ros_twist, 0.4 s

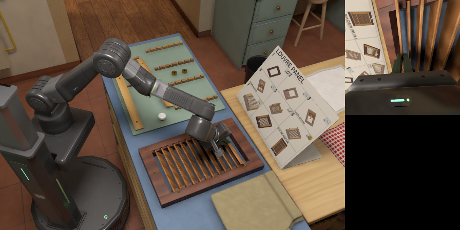R 96 -757 937, 44 -47 -76, -47 60 -64, 5. Base. Camera -695 -747 2001, 62 17 -76, 27 -96 0

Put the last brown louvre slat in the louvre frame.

twist: {linear: {x: 0.014, y: -0.009, z: -0.017}, angular: {x: -0.04, y: 0.07, z: -0.05}}
gripper: {position: 0.000}
cmd_vel: {linear: {x: 0.000, y: 0.000}, angular: {z: 0.000}}
